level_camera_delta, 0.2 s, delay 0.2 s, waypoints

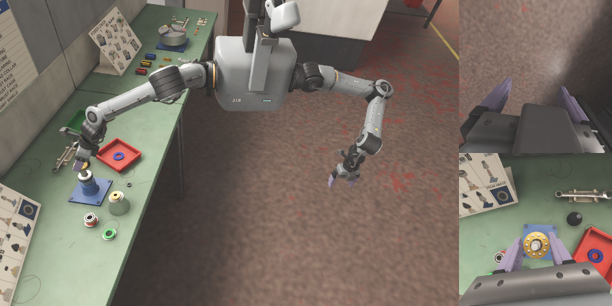R -528 951 809, -48 88 -4, -9 0 100, 51. L 625 1125 909, 0 100 0, -100 0 -9, 94. Base. Camera 2043, 6 72 69, 100 -8 0

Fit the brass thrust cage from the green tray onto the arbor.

R500545501500500500490 L500500500 B500500500
